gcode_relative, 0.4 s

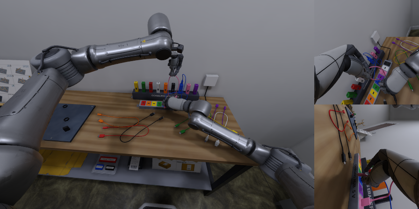R 674 -16 61, 68 31 -67, -1 91 41, 7, tips 16 34 133, 17 67 134, 7 47 80, -11 43 71. L 674 -42 276, 0 0 -100, -83 56 0, 0, tips 19 -45 124, 19 -58 125, 7 -48 69, -11 -46 62. Base. Head 4 42. Camera 139 5 556, 74 6 -68, 7 -100 0

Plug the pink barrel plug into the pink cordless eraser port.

T1 G91 G1 X6.1 Y1.0 Z-4.2 A0.0 B0.0 C0.0 S10.0
T1 M100 (thumb) -0.8 -10.4 3.5
T1 M100 (index) -1.8 9.8 3.4
T1 M100 (middle) 0.0 -0.3 2.0
T1 M100 (ring) 0.0 0.0 1.0
